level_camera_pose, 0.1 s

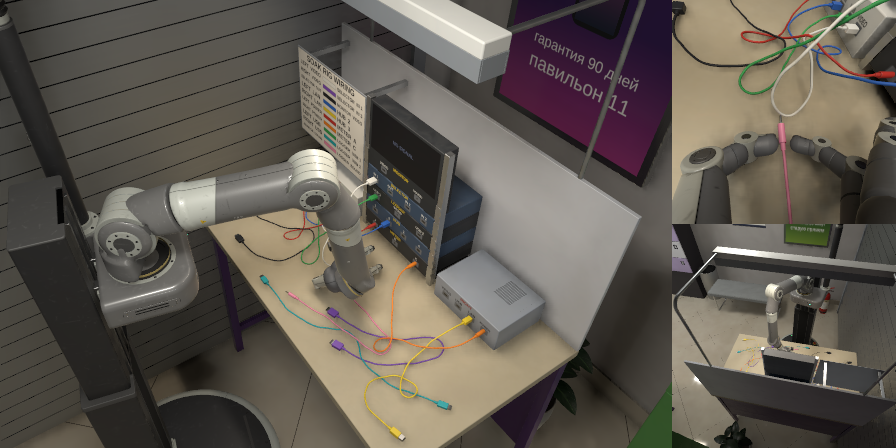R -5 1329 1195, -17 70 70, 92 -14 37, 13, tips 0 -19 158, 30 122 159, 0 17 161, -30 125 157. Camera 1338, 0 69 73, 100 0 0
R499832549483570570592486537013t500500500i500500500m500500500r500500500

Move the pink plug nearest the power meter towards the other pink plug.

R499833549483570570592486537011t500502500i500503497m500497499r500499500
